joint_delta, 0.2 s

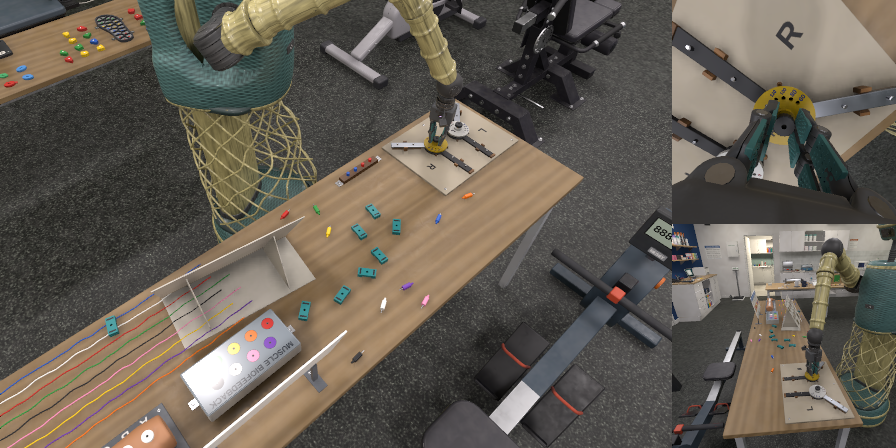R joints 122 -10 16 93 -17 -30 133, 753 18 63, 0 0 -100, -98 18 0, 24. Torso joints 688. Base. Camera 772 -1347 1232, -18 59 -79, 96 29 0

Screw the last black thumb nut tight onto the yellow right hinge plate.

R496501501496500494496510 B500500500
